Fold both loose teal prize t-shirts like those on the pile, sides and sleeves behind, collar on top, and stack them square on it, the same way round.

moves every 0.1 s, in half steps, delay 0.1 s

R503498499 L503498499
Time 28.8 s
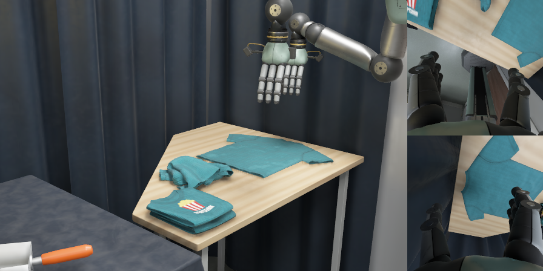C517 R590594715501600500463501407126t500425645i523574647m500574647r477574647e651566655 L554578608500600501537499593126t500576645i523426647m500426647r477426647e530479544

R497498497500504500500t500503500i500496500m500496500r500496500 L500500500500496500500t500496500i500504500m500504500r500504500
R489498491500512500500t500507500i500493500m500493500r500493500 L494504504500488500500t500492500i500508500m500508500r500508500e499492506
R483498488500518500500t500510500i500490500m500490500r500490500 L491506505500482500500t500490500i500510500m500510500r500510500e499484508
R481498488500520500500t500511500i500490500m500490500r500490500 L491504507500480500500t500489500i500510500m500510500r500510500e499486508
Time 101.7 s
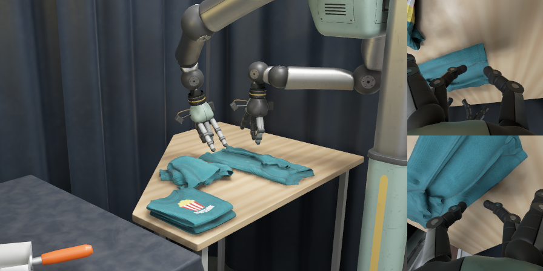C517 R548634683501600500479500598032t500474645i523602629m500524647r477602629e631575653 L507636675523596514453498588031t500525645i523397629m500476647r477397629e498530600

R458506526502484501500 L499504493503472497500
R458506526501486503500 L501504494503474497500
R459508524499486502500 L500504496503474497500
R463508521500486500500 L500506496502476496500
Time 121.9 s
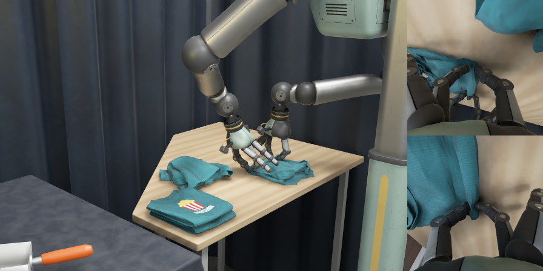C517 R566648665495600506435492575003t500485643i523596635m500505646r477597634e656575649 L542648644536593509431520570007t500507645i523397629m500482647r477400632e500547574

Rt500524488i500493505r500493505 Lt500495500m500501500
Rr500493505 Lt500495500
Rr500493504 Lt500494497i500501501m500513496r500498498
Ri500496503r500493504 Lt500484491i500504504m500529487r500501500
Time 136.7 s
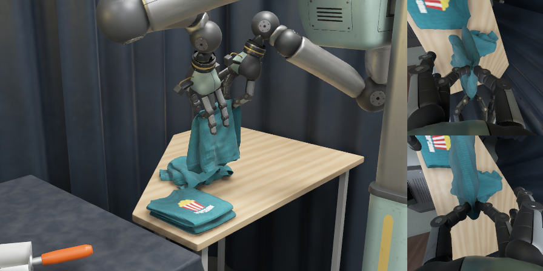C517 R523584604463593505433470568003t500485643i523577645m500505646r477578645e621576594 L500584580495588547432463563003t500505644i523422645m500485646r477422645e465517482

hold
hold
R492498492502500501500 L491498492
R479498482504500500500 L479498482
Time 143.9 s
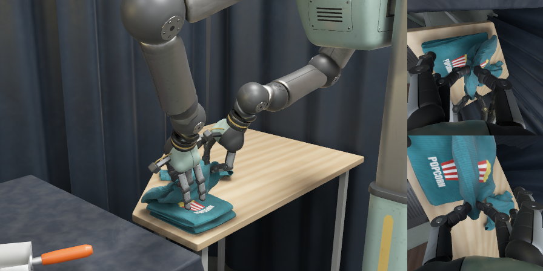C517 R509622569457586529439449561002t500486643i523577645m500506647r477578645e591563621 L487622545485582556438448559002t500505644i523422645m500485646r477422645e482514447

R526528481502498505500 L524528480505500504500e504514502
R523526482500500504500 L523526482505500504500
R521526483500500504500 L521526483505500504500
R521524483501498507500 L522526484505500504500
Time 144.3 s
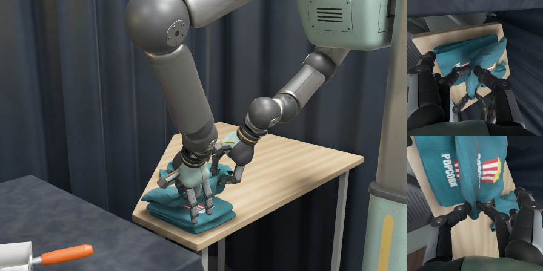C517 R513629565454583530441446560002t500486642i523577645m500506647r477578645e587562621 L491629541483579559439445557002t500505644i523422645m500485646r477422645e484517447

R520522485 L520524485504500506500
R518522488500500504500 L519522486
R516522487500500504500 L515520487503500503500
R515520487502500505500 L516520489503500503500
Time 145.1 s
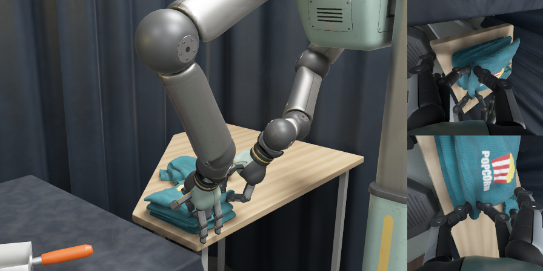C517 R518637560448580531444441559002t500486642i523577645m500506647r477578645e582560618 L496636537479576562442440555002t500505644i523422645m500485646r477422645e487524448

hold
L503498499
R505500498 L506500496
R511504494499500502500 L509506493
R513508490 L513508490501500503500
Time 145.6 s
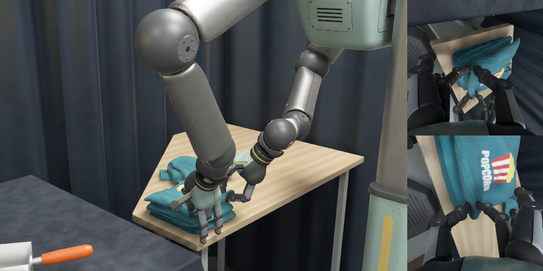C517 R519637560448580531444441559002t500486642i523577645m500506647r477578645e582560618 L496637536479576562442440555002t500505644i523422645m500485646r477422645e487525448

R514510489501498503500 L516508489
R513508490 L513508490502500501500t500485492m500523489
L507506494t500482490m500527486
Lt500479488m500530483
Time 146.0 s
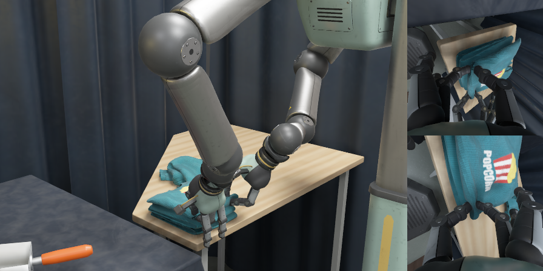C517 R521639558447579531445440558002t500486642i523577645m500506647r477578645e581560616 L498638534479575563442439554002t500506645i523422645m500486646r477422645e488526447

Lt500477486m500534480
Lt500475484m500537477
Lt500474483m500538476
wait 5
Rt500522489m500462472 Lt500475484
Rt500515493i500507497m500473481r500506497 Lt500484490i500494497m500529485r500493497
Rt500501500i500514492m500496495r500514492 Lt500503498i500483490m500509496r500483490
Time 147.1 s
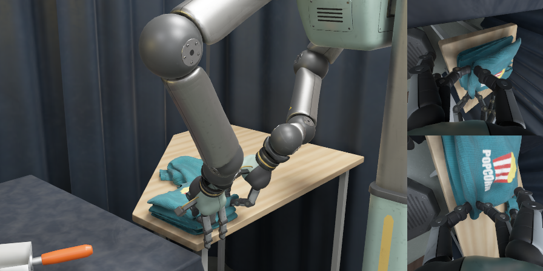C517 R521639558447579531445440558002t500486642i523577645m500506647r477578645e581560616 L499638534479575563442439554002t500505644i523422645m500486646r477422645e488526447

Rt500491502i500521487m500514499r500523485 Lt500517500i500483490m500494500r500483489
Rt500489503m500516500 Lt500518501i500487491m500491501r500486491
Rt500489503i500511492m500516501 Lt500518501i500489491m500489502r500488491
Rt500489503i500507495m500509501r500505496 Lt500510500i500491493m500488502
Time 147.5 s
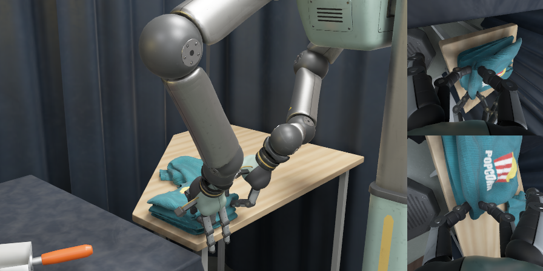C517 R521639558447579531444440558019t500482644i523597633m500518646r477599632e581560616 L499639534479575563442439554017t500519645i523405635m500484645r477404634e488526447

Rt500490502m500502500 Lt500503500m500490502
Rm500499500 Lm500491502r500498498
Lm500496501
Rt500494501 Lt500497499i500502501m500505499r500501500
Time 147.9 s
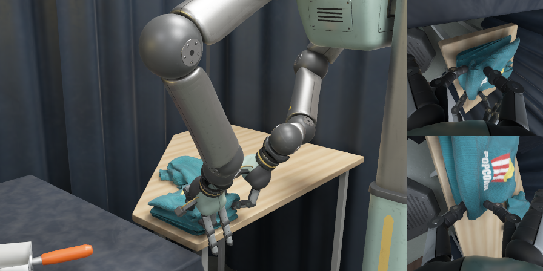C517 R521639558447579531444440558029t500476645i523602629m500523646r477602629e581560617 L499639534479575562442439554029t500525645i523397629m500478646r477398630e488526447

R505500498 L503498499t500493498i500505504m500512497r500503503
R509500495 L506498496t500492498i500506505m500514496r500506505
R514500489 L513496490t500496500i500506505m500506499r500506505
R518498484498500499500t500498501 L519496486498500499500t500499501i500506505m500499501r500504503
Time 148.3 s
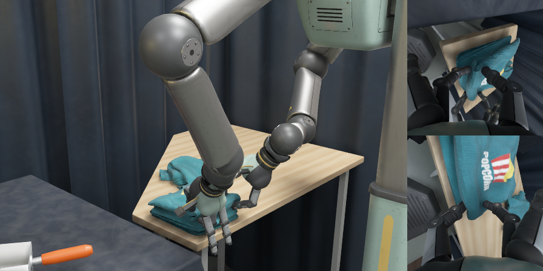C517 R522639557447579531444440558032t500473645i523603629m500522646r477602629e581560616 L499639533479575562442439554013t500519643i523402633m500489643r477403634e489526447

R520494480t500503500 L521494483t500500501i500506505m500498502r500501501
R521492483499502497500t500504499 L521494483496500498500t500499500i500505504r500499499
R519490486498500495500t500504499 L519492486497500497500t500499500i500501501r500497498
R517486490496500494500 L516488489496500494500t500504501i500493495m500492502r500494495
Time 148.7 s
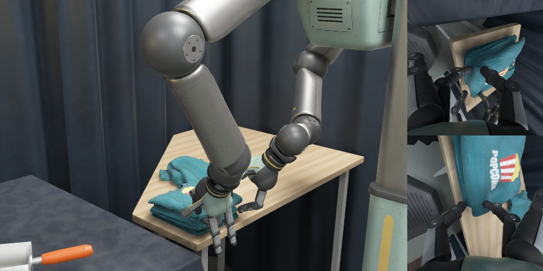C517 R526638553449580530444442559031t500474645i523603629m500522646r477602629e581561615 L503638530480577561441441555014t500519644i523408638m500487645r477407637e489524445

R518478495495500491500 L515478491494500493500t500505501m500491501r500493495
R518468495494500489500 L512470492492500492500
R512464498492500488500 L509464495491500490500r500495495
R506462502492500488500 L505462498490500489500i500496497
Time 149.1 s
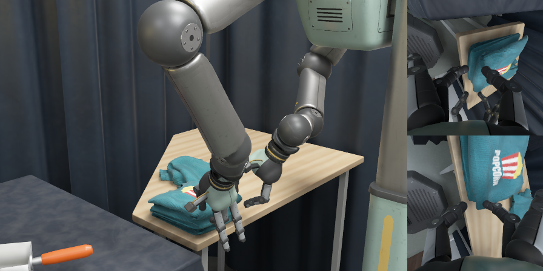C517 R529632552455585526439449561029t500476645i523603629m500522646r477602629e587563617 L506633527484581557438447558026t500522645i523403634m500479646r477401632e487517443

R505464509494500489500 L502464501489500491500
R505466513494500489500 L498466504491500492500i500496496
R504468515493500491500 L496468505493500491500i500497497
R506472516495500491500 L495470507493500491500
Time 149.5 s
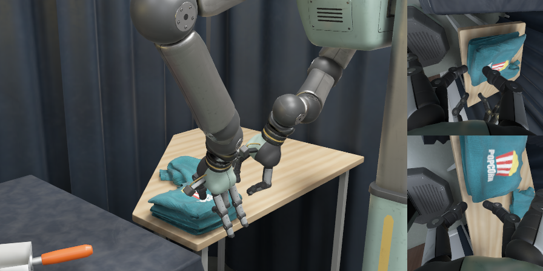C517 R530625554463590521435459564029t500476645i523603629m500522646r477602629e596566619 L505625528490586551434456561027t500523645i523400631m500478646r477402633e485509442

R504476517497500492500 L494472508492502492500r500496496
R503478519496500494500 L494474508494500493500
R503478519496500494500 L492478509494500493500
R504482517498500495500 L494480508493500495500
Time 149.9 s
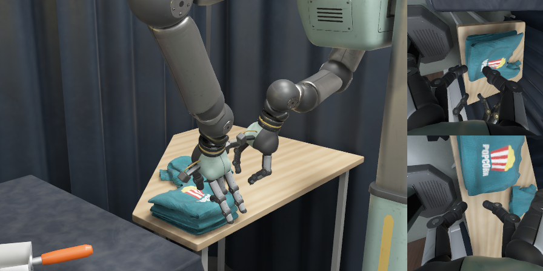C517 R530620558468593518433465565029t500476645i523603629m500522646r477602629e602568618 L504620529496588547432463563027t500523645i523398629m500478646r477402633e484505441

R502490512 L496486505r500496496
Lr500494494
R503498499
hold
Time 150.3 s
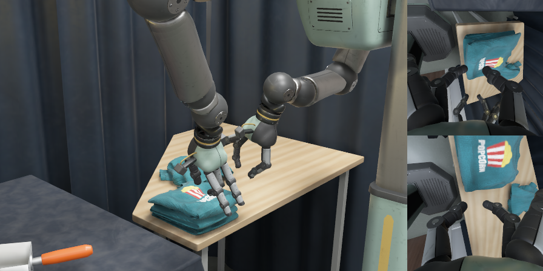C517 R530618559470594517432466565029t500476645i523603629m500522646r477602629e603569618 L503618530497590544432466564027t500523645i523398629m500478646r477402633e484504441

Lr500496496
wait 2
L504500502
hold
L504498500r500496496
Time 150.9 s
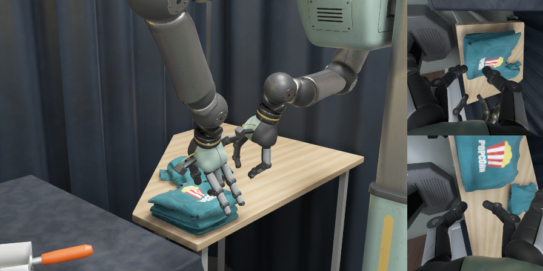C517 R530618559470594517432466565029t500476645i523603629m500522646r477602629e603568618 L503618530497589545432466564027t500523645i523398629m500478646r477402633e484504442

hold
hold
R504494517497500497500 L489492519499500497500
R506490535494500493500 L475486537496500494500r500496496
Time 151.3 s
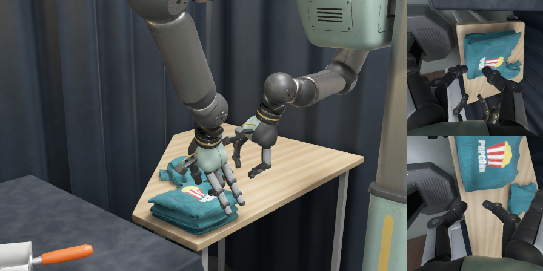C517 R530617561471594517432468566029t500476645i523603629m500522646r477602629e605569618 L502617532498590545431466564027t500523645i523398629m500478646r477402633e484504442

R508492547495500491500 L471484546493500495500
R506492551497500492500 L471486551492500494500
R502492555495500491500e551512474 L467486556492500492500
R502494560494500489500e552514461 L464486563492500492500r500496496
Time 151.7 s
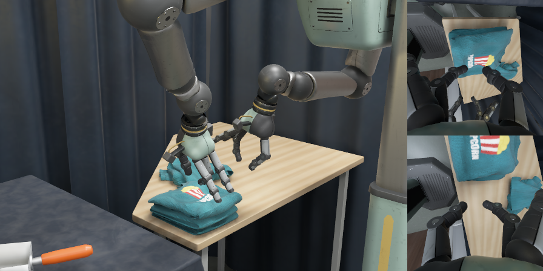C517 R531616572478597512430475567029t500476645i523603629m500522646r477602629e617572614 L495614543503592540430473566027t500523645i523398629m500478646r477402633e479510449

R503496564494502489500e541512457 L464488572491500492500
R498498569494502489500 L468492578489500491500e462542584
R496500575496500489500 L470496583489496491500e461536594
R493504576496500489500 L472500584488490493500r500496496e469538602
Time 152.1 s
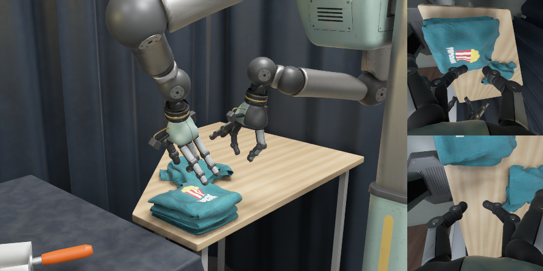C517 R531615587487599507428485568029t500476645i523603629m500522646r477602629e624574604 L488613560509594533428483567027t500523645i523398629m500478646r477402633e471518466

R490508572495500491500 L479504584487488494500
R490512568495500491500 L483508584486488496500
R487512564497500492500 L487512581488488497500
R487514560497500492500 L489514576488490497500r500496496
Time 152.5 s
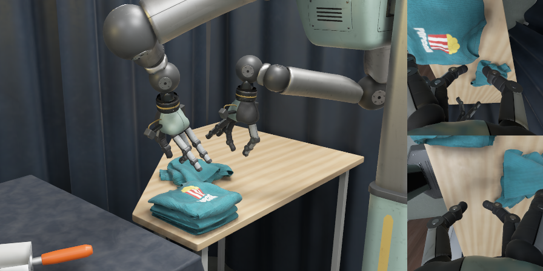C517 R528618602494600503427494568029t500476645i523603629m500522646r477602629e620575597 L483615578510596525421492561027t500523645i523398629m500478646r477403634e468526489

R488514554498500495500 L493516567490492498500
R486514546498500495500 L496516559492492499500
R486514542498500495500 L498514554492492499500
R489514536498500495500 L502514546492492499500r500496497
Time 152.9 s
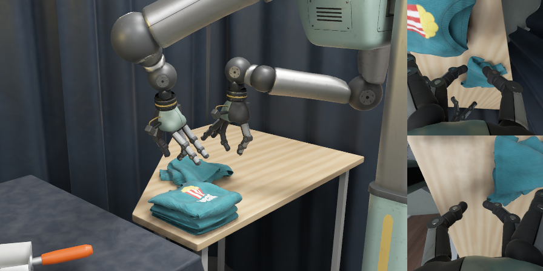C517 R525622613499600500427499568029t500476645i523603629m500522646r477602629e614575595 L482619592511598518418499557027t500523645i523398629m500478646r477403634e469529507

R493508521 L502508529
hold
Lr500496496
hold
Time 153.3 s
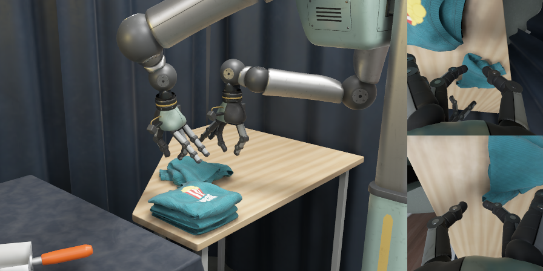C517 R524623615500600500427500568029t500476645i523603629m500522646r477602629e611575596 L482620595511598517416500555027t500523645i523398629m500478646r477400632e470530512

R503498499 Lr500496497
hold
L499500502
Lr500499499
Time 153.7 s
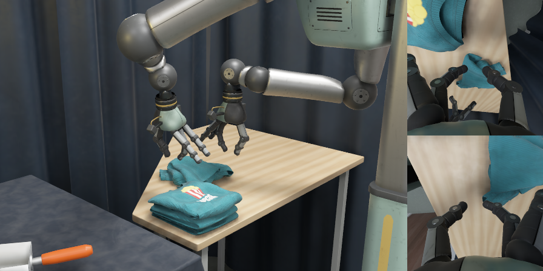C517 R524623615500600500427500568029t500476645i523603629m500522646r477602629e611575596 L482620595511598517416500555027t500523645i523398629m500478646r477398630e470530512

hold
hold
R515498505 L503510508500494500500t500499500
R528498512 L507522518500488500500t500496499i500501501m500506499r500501501
R539500517 L510530528497484501500t500499500i500499500m500501500r500500499
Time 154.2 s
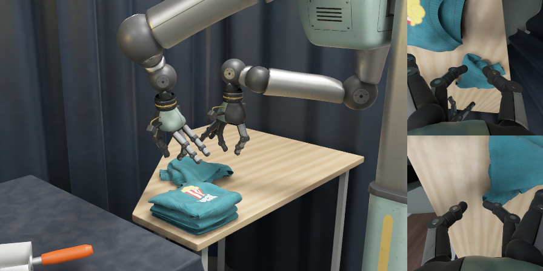C517 R526623616500600500427500568029t500476645i523603629m500522646r477602629e614575595 L481622597511598517415500552027t500523645i523398629m500478646r477398629e471531514

R545500517 L510536533497480503500t500497499m500503499r500501500
R549500519 L512540533497480503500t500501500m500499500r500499499
R547498518 L510538533499480502500
R541498516 L508532527499482502500m500499501r500499500
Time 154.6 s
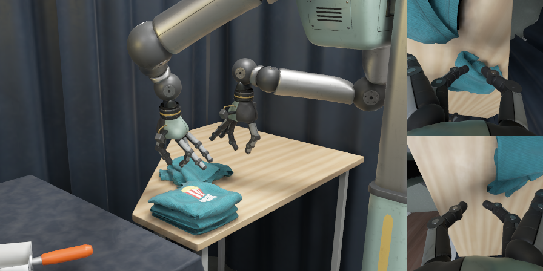C517 R535623620500600500427500568029t500476645i523603629m500522646r477602629e622575594 L483631604508598516408501539023t500521644i523398630m500481646r477398629e476536523

R532500512 L506524520499486502500
R517500505 L504514511
R506500501 L503504503
hold
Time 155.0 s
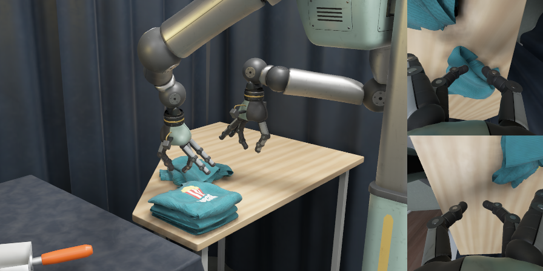C517 R541623622500600500427500568029t500476645i523603629m500522646r477602629e625575593 L484635608506599516405500531024t500522645i523399630m500480647r477397629e478538526

hold
hold
hold
hold
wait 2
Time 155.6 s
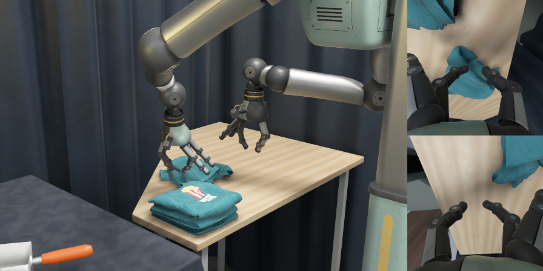C517 R541623622500600500427500568029t500476645i523603629m500522646r477602629e625575593 L484635608506598516405500532024t500522645i523399630m500480647r477397629e478538526

L497502486503506497500t500501500m500499500
L493508475509514495500
L492514473512520492500
L492516477513522490500m500499500
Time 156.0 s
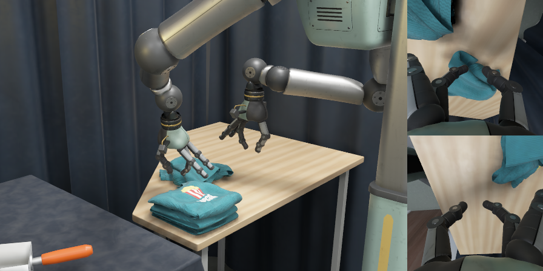C517 R541623622500600500427500568029t500476645i523603629m500522646r477602629e625575593 L483637604511597521408502540026t500523645i523399630m500479647r477397629e476538520

L495520481516524489500
L499522487516524487500
L504524495513520490500
L511524505508512497500i500498498
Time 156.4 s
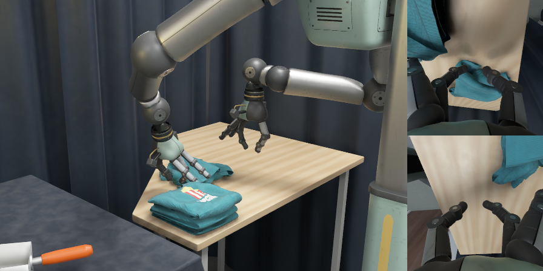C517 R541623622500600500427500568029t500476645i523603629m500522646r477602629e625575593 L482642602523593528417504555027t500523645i523397629m500478647r477397629e476539516

L519526511i500499499
L527528514i500503502
L530526517503500503500i500506505
L523520517i500507507
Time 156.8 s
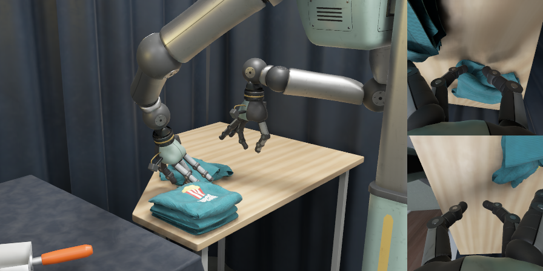C517 R541623622500600500427500568029t500476645i523603629m500522646r477602629e625575593 L487646605526593527419506558027t500523645i523397628m500478647r477397629e479541522

L514516513i500503502
L508514506i500498498
L504510500i500498498
Lt500501501i500498498
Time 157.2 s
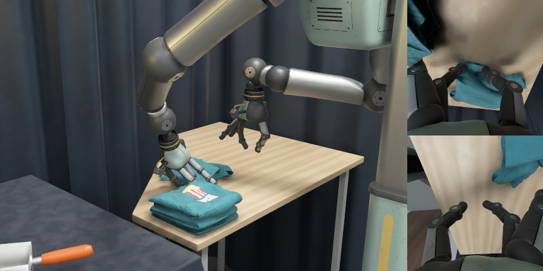C517 R541623622500600500427500568029t500476645i523603629m500522646r477602629e625575593 L488649607524593529418503558026t500522644i523402633m500478646r477397629e481543523

hold
Lt500502501
Lt500501501i500494495m500501500
L506506496t500497501m500505500
L509506495
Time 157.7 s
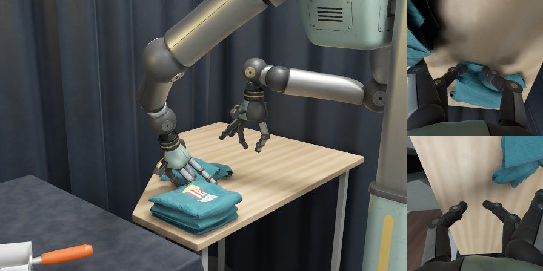C517 R541623622500600500427500568029t500476645i523603629m500522646r477602629e625575593 L488649607524593529418503558026t500522644i523402633m500478646r477397629e481543522

L509506495
L511506494t500495500m500505500
L514506493t500495500
L512508492t500495500m500504500
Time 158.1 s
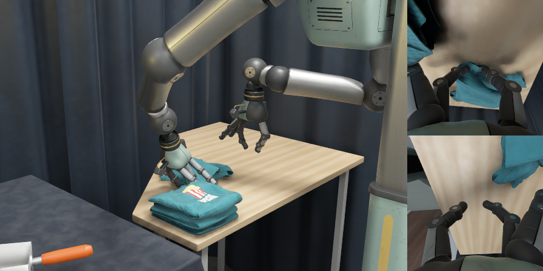C517 R541623622500600500427500568029t500476645i523603629m500522646r477602629e625575593 L489648607523593530418502557018t500520645i523398630m500484646r477397629e481543521

L510508491t500495500m500504500
L513508490t500495500m500504501
Lt500494500m500504501
Lm500504500
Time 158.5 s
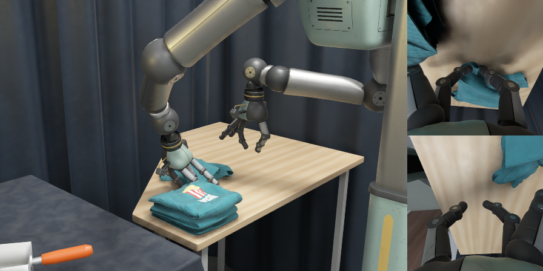C517 R541623622500600500427500568029t500476645i523603629m500522646r477602629e625575593 L490648606523593530418502557011t500517645i523398630m500489647r477397629e480543521

L505508493494502493500t500494500m500505500
L505508493491504490500t500494500m500506500
L504508495490506489500t500494500
L507508494490506489500t500494500m500506500
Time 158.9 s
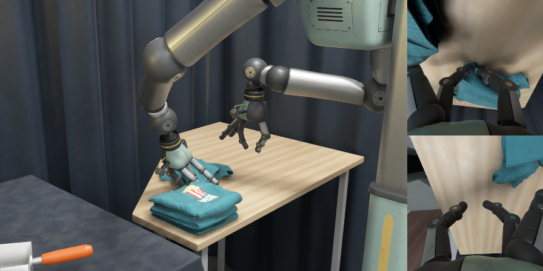C517 R541623622500600500427500568029t500476645i523603629m500522646r477602629e625575593 L490648606527592527420507559002t500513645i523398629m500493647r477397629e481542525

L508508492493502491500t500494499m500507499
Lt500496499
Lt500488495i500501501m500520490r500501501
Lt500477488i500504503m500534478r500504504
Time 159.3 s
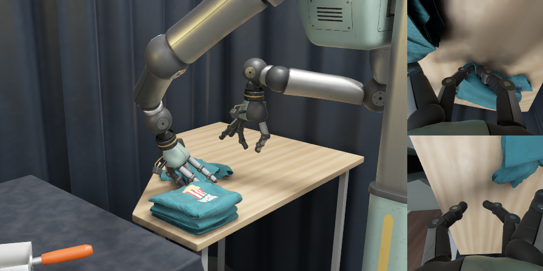C517 R541623622500600500427500568029t500476645i523603629m500522646r477602629e625575593 L490648607532592525421511560001t500512646i523398630m500494649r477398629e482542528

L508508492t500470482i500507506m500543466r500507506
L502500490493500501500i500507505m500543467r500508506
L496488489492500503500i500506505r500507505
L490472493493500506500i500506505r500506505
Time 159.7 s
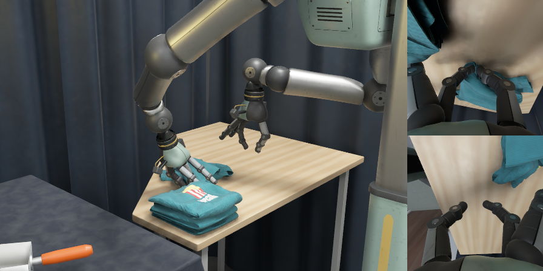C517 R541623622500600500427500568029t500476645i523603629m500522646r477602629e625576593 L489647605530593522421512560000t500511645i523405636m500494648r477406636e481541528

L491460496492500508500t500475487i500507504m500537475r500507504
L495456496492498509500t500481491i500507504m500529483r500507504
L501454498493498512500t500485493i500506504m500524487r500507504
L503454499494498513500i500507504r500507504
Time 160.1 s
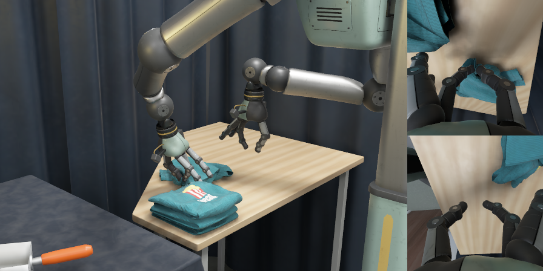C517 R541623622500600500427500568029t500476645i523603629m500522646r477602629e625576593 L488640605525595518419510558000t500511645i523412640m500494648r477413641e478538526

L502456501495498511500t500484493r500507504
L504464502496500509500i500503501r500506503
L504470502497500507500i500502501
L503482499i500502501
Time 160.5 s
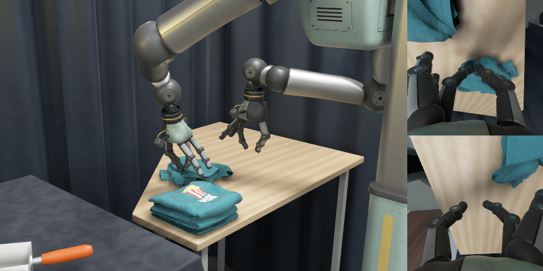C517 R541623622500600500427500568029t500476645i523603629m500522646r477602629e625575593 L488631605517598515418505558000t500511646i523418644m500494649r477420644e476534525

L501492498i500503501r500502501
hold
Li500502501
hold
hold
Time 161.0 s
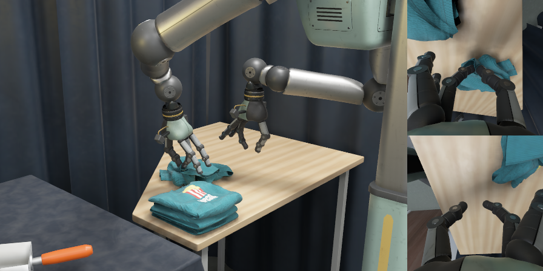C517 R541623622500600500427500568029t500476645i523603629m500522646r477602629e625575593 L488630605516598514418505557000t500512646i523423645m500494649r477423646e475534525

Li500501500
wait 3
Re498500510
Re499500522
Re498498525
Re495498526
